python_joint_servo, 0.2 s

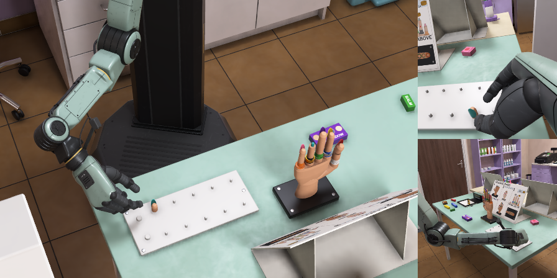R joints 16 21 76 55 -85 -20, 637 67 70, -25 67 -70, 94 35 0, 13, tips 19 33 148, 20 79 150, 8 52 89, -13 49 79. Torso joints 669. Base. Camera 1562 367 1562, -60 -8 -79, -14 99 1
arm.servo_j([0.276, 0.362, 1.320, 0.960, -1.481, -0.342])
arm.gripper.move(0.013)
arm.move_thumb(0.019, 0.033, 0.148)
arm.move_index(0.020, 0.079, 0.150)
arm.move_middle(0.008, 0.052, 0.089)
arm.move_ring(-0.013, 0.049, 0.079)
torso.move(0.669)
base.move(0.000, 0.000, 0.000)

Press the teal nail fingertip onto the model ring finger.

arm.servo_j([0.276, 0.362, 1.316, 0.955, -1.474, -0.348])
arm.gripper.move(0.014)
